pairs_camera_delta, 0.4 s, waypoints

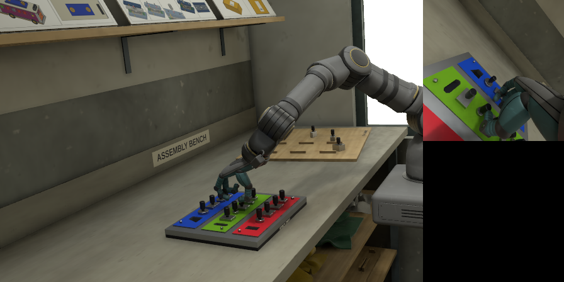R 53 141 1154, 6 97 23, -86 -7 51, 13, tips 14 22 90, 14 57 91, 6 36 62. Base. Camera 433, -10 -97 -21

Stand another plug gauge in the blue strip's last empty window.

position x=+82 y=-57 z=+116 rotation rx=+1.9 ry=+21.0 rz=+4.0 thumb thumb_x=+0 thumb_y=+0 thumb_z=+0 index index_x=+0 index_y=+0 index_z=+0 middle middle_x=+0 middle_y=+0 middle_z=+0 | base forward=+0 left=+0 turn_left=+0.0
